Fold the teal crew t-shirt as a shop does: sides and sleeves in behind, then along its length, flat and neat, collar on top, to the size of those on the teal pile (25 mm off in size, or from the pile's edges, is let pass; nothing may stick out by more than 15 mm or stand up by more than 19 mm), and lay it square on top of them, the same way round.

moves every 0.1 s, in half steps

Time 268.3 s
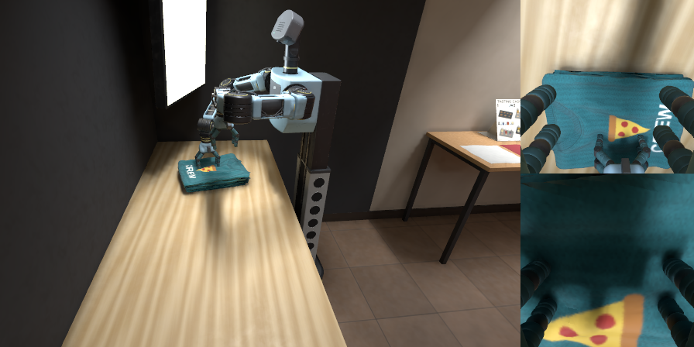C529 R440681592500600500593500537088t519448631i519552631m481552631r481448631e465593657 L469630545500600500407500462080t519549631i519452631m481451631r481548631e490567472

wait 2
Rm500501500
hold
R502494501
R500486500
R500476500
R502466501499500497500t500498500i500503500m500502500r500498500
R503458503
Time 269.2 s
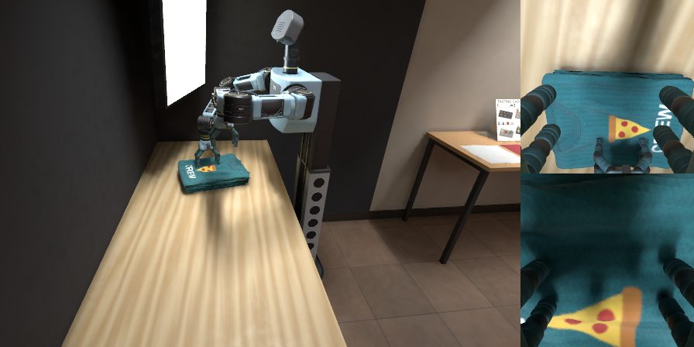C529 R440677593500600500593500537090t519447631i519553631m481553631r481447631e465592658 L468630545500600500407500462080t519549631i519452631m481451631r481548631e490567472

R503450508t500495500i500506500m500505500r500495500
R504444519
R505442527t500494500i500506500m500506500r500494500
R505448532r500495500
R505458527m500503500
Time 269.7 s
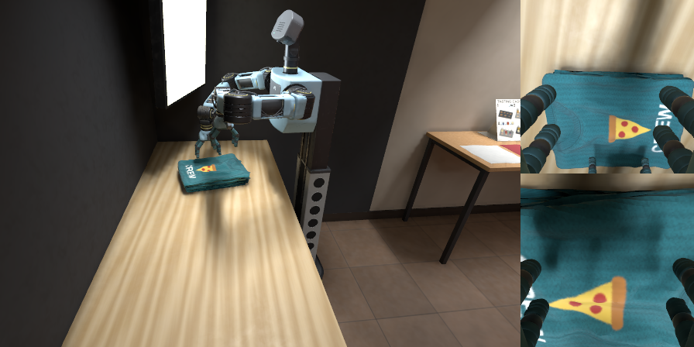C529 R440665597500600500593500537104t519440631i519560631m481560631r481440631e467586664 L469630546500600500407500462080t519549631i519452631m481451631r481548631e490567472

R504474517
R502488507502500501500
hold
hold
hold
hold
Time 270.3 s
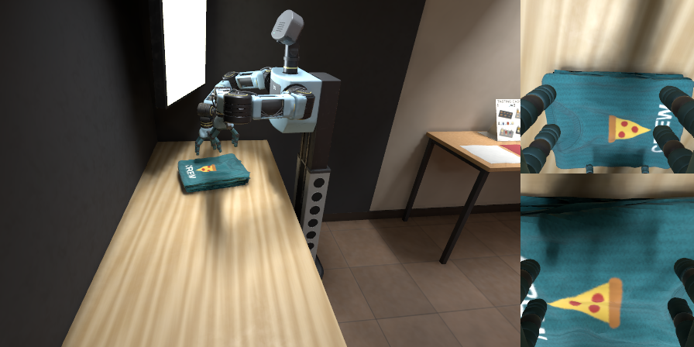C529 R440663599500600500593500537105t519439631i519561631m481561631r481439631e468585666 L468630545500600500407500462080t519549631i519452631m481451631r481548631e490567472

R507490505t500499500i500501500m500501500 Lt500502500i500498500m500499500r500502500
R509482510t500498500i500502500m500502500r500499500 L503498499t500504500i500496500m500496500r500504500
R511472515 L503496497
R513468518t500498500i500502500m500502500r500498500 Lt500504500i500495500m500495500r500505500
R516464519 L506496496t500503500i500496500
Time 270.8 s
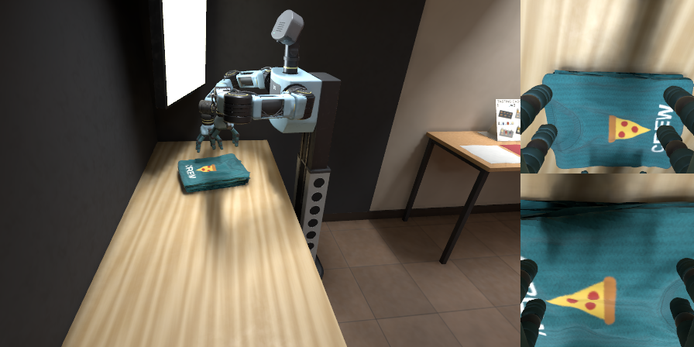C529 R442659601500600500593500537109t519437631i519563631m481563631r481438631e470583669 L469630545500600500407500462088t519552631i519448631m481448631r481552631e490567472

R517462522t500498500i500502500m500502500r500498500 L506496496t500505500i500494500m500495500r500506500
R517458522t500499500m500501500 L504494495r500504500
R519456524500500500500t500499500m500501500r500498500 L504494495t500505500i500494500m500494500r500506500
R519456524r500499500
R519456524t500499500i500501500m500501500r500499500 L504496495t500505500i500495500m500495500r500505500
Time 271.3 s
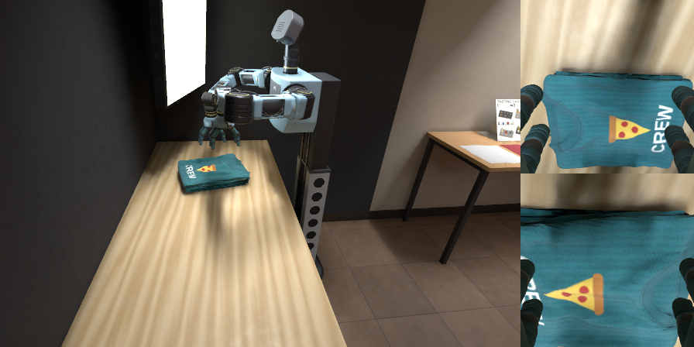C529 R445650606500600500593500537112t519435631i519565631m481565631r481435631e475580675 L469629544500600500407500462102t519559631i519441631m481441631r481559631e491567471

R517456523 L504494495
R517458523e520476520 Lt500504500i500496500m500496500r500504500
R516460521e520478520 L503496497
R514464518r500499500 L503496497t500503500i500497500m500496500r500504500
R513468518 L504496495
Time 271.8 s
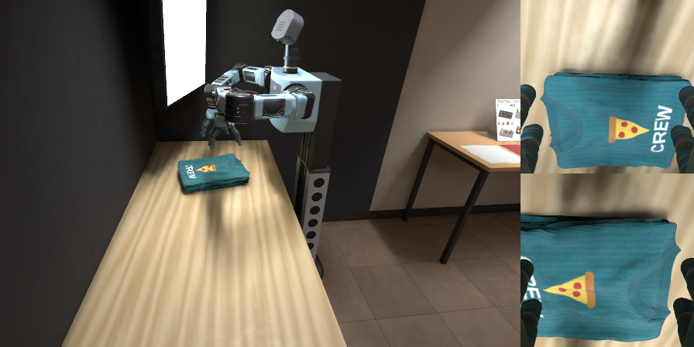C529 R448641611500600500593501537112t519434631i519566631m481566631r481434631e480575680 L469628544500600500407500462112t518565631i519435631m481435631r481565631e491566471

R511474515
R507482509
hold
hold
hold
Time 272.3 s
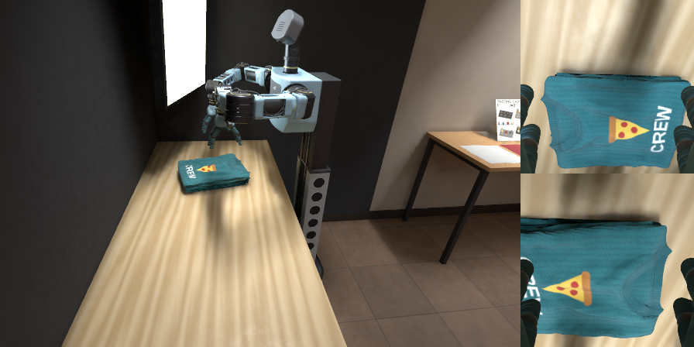C529 R449638614500600500593500537112t519434631i519566631m481566631r481433631e482574682 L470628543500600500407500462112t518566631i519434631m481434631r481567631e492566470

hold
hold
hold
hold
hold
